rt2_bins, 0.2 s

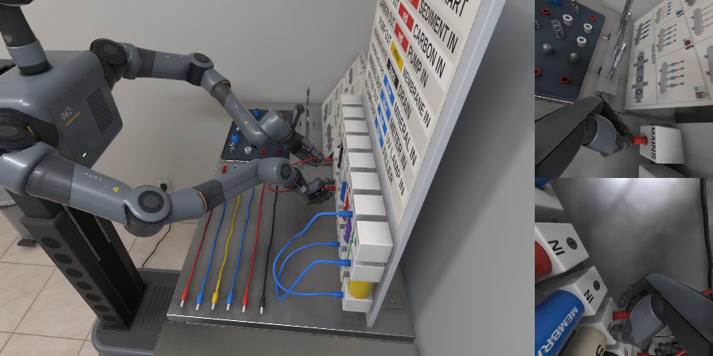R 753 92 76, 84 52 -14, -15 -2 -99, 30, tips 17 24 124, 26 70 125, 6 70 125, -15 70 121. L 725 241 79, 82 -26 -50, 16 -74 65, 0, tips 16 -39 125, 24 -49 124, 6 -53 125, -13 -48 121. Base. Camera 664 -667 791, -10 74 -67, 99 11 -3

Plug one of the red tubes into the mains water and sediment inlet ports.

0 128 128 128 128 128 128 176 128 128 128 128 128 128 128 128 128 128 128 128 133 128 128 128 128 128 255 130 116 121 128 135 124 128 131 126 128 128 128 128 128 128
